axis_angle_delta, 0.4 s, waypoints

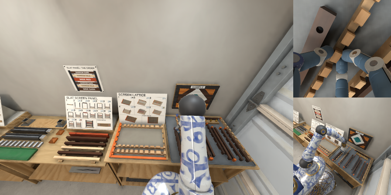R 522 -121 31, 0 0 -100, 0 -100 0, 9, tips 0 -23 147, 7 3 148, -7 3 148. Base. Camera 27 154 748, 80 3 -60, 4 -100 0

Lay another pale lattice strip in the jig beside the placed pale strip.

position: 0.0 0.0 0.3; gripper: 0.8; thumb: 0.0 1.5 -0.6; index: -2.0 -1.1 -1.4; middle: 1.9 -1.1 -1.4
